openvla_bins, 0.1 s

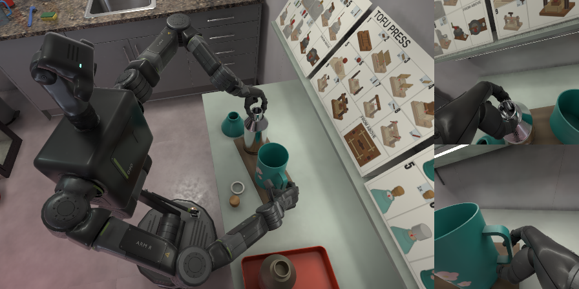R 253 169 1029, -7 -16 98, 98 -18 4, 41, tips 15 19 124, 24 75 125, 6 75 125, -10 40 67, -22 39 60. L 160 -130 1038, 24 75 62, -83 48 -27, 37, tips 15 -20 124, 24 -71 125, 6 -73 125, -10 -40 64, -21 -39 57. Base. Camera 1849, -7 -57 -82

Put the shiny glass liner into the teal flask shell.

128 128 128 128 128 128 111 128 128 128 128 128 128 128 128 128 128 128 128 128 128 128 127 123 120 128 129 130 58 128 128 128 128 129 128 127 129 128 128 128 127 128 128 127 128 128 128
